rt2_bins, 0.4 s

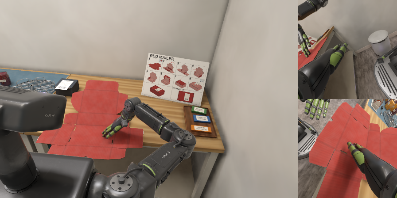R 488 -139 836, -2 -26 -96, 12 96 -26, 31, tips 55 104 74, 26 143 97, 4 156 98, -18 146 97, -40 121 88. L 237 92 732, 5 -23 -97, -22 95 -24, 30, tips 56 -104 74, 27 -143 97, 4 -154 102, -18 -145 98, -39 -121 88. Base. Camera -213 -273 1587, 82 2 -57, 7 -100 7

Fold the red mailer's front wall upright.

0 128 128 128 128 128 128 214 128 128 128 128 128 128 129 126 131 128 128 128 128 128 128 155 128 110 127 128 128 177 128 128 128 128 128 128 128 128 128 128 128 128 128 128 128 128 128 128
